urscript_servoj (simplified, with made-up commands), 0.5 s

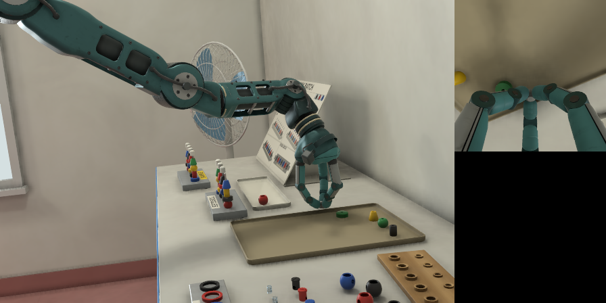R joints -12 50 36 -40 -78 -96, 648 50 820, 3 0 -100, -42 91 -1, 6, tips 0 -11 151, 10 6 152, -10 6 152. Torso joints 661. Base. Camera 182 -1030 1163, 23 96 -18, 96 -25 -9
servoj([-0.2113, 0.8708, 0.6366, -0.7027, -1.3548, -1.6781])
rq_move(244)
set_thumb([0.000, -0.011, 0.151])
set_index([0.010, 0.006, 0.152])
set_middle([-0.010, 0.006, 0.152])
set_torso([0.661])
set_base([0.000, 0.000, 0.0000])

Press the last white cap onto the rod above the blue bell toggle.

servoj([-0.3338, 0.6152, 1.3694, -0.6916, -1.7168, -1.9860])
rq_move(255)
set_thumb([0.000, -0.010, 0.152])
set_index([0.008, 0.005, 0.152])
set_middle([-0.008, 0.005, 0.152])
set_base([0.000, 0.000, 0.0002])
